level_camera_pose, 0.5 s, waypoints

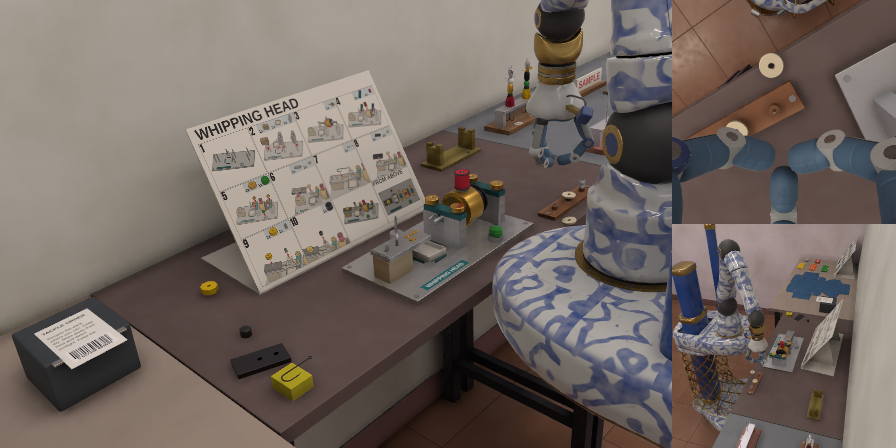R 332 483 1127, 0 100 1, -96 0 28, 9, tips 0 -15 132, 10 6 132, -10 5 132. Base. Camera 581, -4 45 89, 100 9 0
R583621532500600501404500528009t500500500i500500500m500500500 B500500500

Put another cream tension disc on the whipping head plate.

R583620532500600500404500528006t500502500i502501501m498501501
